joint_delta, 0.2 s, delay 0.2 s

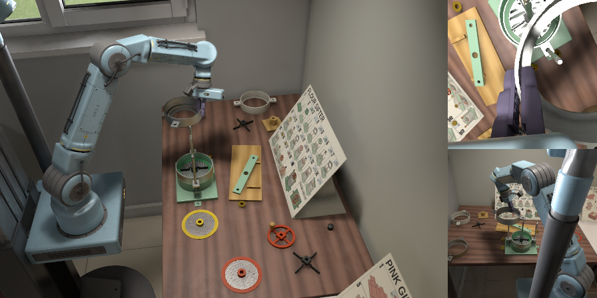R joints -44 33 -16 83 -39 102 -70, 493 234 276, -15 -39 -91, -93 36 0, 3. Torso joints 518. Camera 468 -950 1153, 6 74 -67, 99 -12 -4

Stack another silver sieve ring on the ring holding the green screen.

R553455520601478332390497
